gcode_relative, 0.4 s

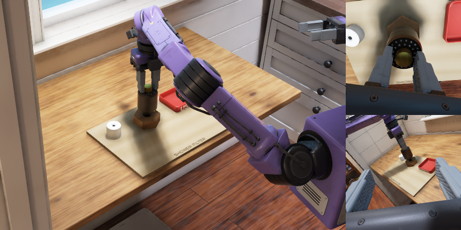R 447 -104 289, 35 93 -10, 89 -36 -26, 94. L 573 360 147, 0 0 -100, -4 -100 0, 34. Base. Camera -666 1014 1095, 69 -41 -60, -48 -88 5

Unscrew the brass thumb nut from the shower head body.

T2 G91 G1 X0.0 Y0.0 Z0.0 A0.0 B0.0 C18.0 S12.7
